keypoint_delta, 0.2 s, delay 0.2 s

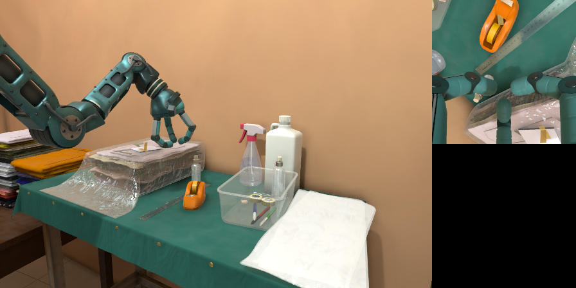R -116 190 894, 18 97 14, -96 14 23, 20, tips 0 -18 136, 16 9 137, -16 9 136. Camera 351, 0 21 98, 100 0 0

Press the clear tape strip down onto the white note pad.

R454497568498504477487505456t500500500i499500500m501500500
